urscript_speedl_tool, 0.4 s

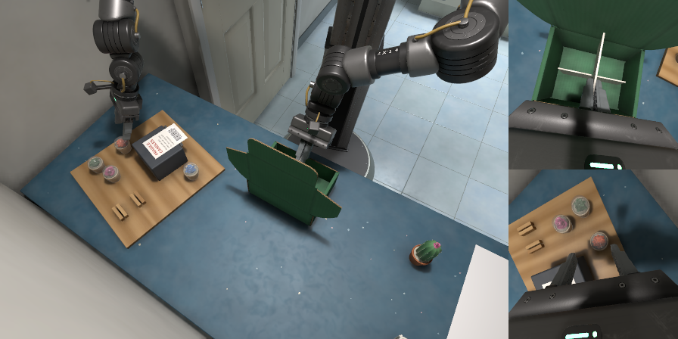R -426 737 583, -37 90 -23, -51 1 86, 63. L 92 750 457, -31 82 -48, -84 0 54, 3. Base. Camera 857, -4 86 50, 100 4 0

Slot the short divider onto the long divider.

speedl(in_tool([0.021, 0.030, 0.031, -0.05, -0.01, 0.11]), a=5) # right
rq_move(109) # right
speedl(in_tool([0.000, 0.000, 0.000, 0.00, 0.00, 0.00]), a=5) # left
rq_move(243) # left
set_base([0.000, 0.000, 0.000])
